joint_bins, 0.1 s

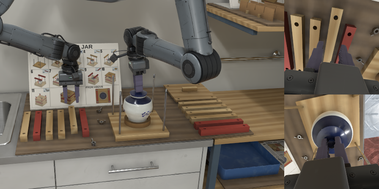R joints -8 24 -58 121 2 -99 109, 206 -60 185, 6 -8 -99, -76 -65 0, 16. L joints -48 11 -10 119 1 -71 54, 133 218 98, 0 0 -100, 65 -76 0, 36. Torso joints 771. Base. Camera -933 -631 680, 83 40 -38, 45 -89 4

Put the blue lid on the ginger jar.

129 129 127 128 128 129 130 0 128 128 128 128 128 128 128 98 128 128 128 128
